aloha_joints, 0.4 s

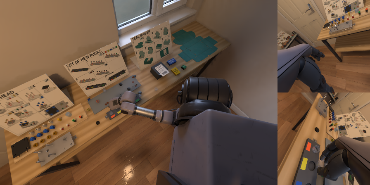R joints -14 4 110 11 -56 -35, 411 -287 57, 14 -23 -96, 87 49 1, 19, tips 15 31 124, 22 64 125, 5 64 125, -12 43 55, -28 40 51. L joints -29 19 141 8 -74 16, 320 310 187, 0 0 -100, -100 0 0, 96, tips 15 12 123, 26 -105 124, 5 -106 125, -16 -106 122, -40 -102 103. Torso joints 612. Base. Camera 175 -60 865, 11 -43 -89, -97 -25 0
[-0.501, 0.340, 2.455, 0.143, -1.291, 0.272, 1.00, 0.015, 0.012, 0.123, 0.026, -0.105, 0.124, 0.005, -0.106, 0.125, -0.016, -0.106, 0.122, -0.040, -0.102, 0.103, -0.238, 0.077, 1.912, 0.189, -0.983, -0.611, 0.19, 0.015, 0.031, 0.124, 0.022, 0.064, 0.125, 0.005, 0.064, 0.125, -0.012, 0.043, 0.055, -0.028, 0.040, 0.051, 0.612, 0.000, 0.000, 0.000]

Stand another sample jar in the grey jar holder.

[-0.501, 0.339, 2.455, 0.143, -1.290, 0.272, 1.00, 0.015, 0.012, 0.123, 0.026, -0.105, 0.124, 0.005, -0.106, 0.125, -0.016, -0.106, 0.122, -0.040, -0.102, 0.103, -0.251, 0.068, 1.921, 0.178, -0.981, -0.615, 0.04, 0.016, 0.040, 0.122, 0.022, 0.059, 0.124, 0.005, 0.059, 0.123, -0.012, 0.043, 0.056, -0.027, 0.040, 0.051, 0.612, 0.000, 0.000, 0.000]
